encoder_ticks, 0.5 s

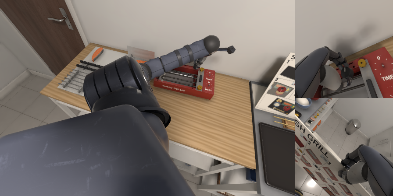R joints -4 124 7 125 93 -68 85, 417 -375 334, -16 14 -98, 73 -65 -21, 0, tips 15 39 124, 21 54 125, 4 50 126, -13 46 121, -27 50 109. L joints 19 45 -3 92 12 -93 62, 520 540 121, -1 0 -100, -43 -90 0, 24, tips 16 -25 124, 24 -64 125, 6 -64 125, -10 -43 56, -22 -41 51. Torso joints 796. Base. Head 73 56. Camera 72 68 646, 17 53 -83, 95 -30 0
1999,3461,2125,3475,3109,1273,3015,0,15,39,124,21,54,125,4,50,126,-13,46,121,-27,50,109,2262,2564,2014,3099,2190,992,2756,24,16,-25,124,24,-64,125,6,-64,125,-10,-43,56,-22,-41,51,796,0,0,2048,2873,2686

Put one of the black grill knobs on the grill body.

2003,3462,2126,3478,3111,1270,3016,0,14,54,118,20,45,122,4,45,123,-12,43,120,-27,49,109,2463,2413,1887,2912,2030,915,2893,9,16,-46,118,22,-56,122,6,-54,121,-10,-43,56,-21,-41,51,796,0,0,2048,2872,2685
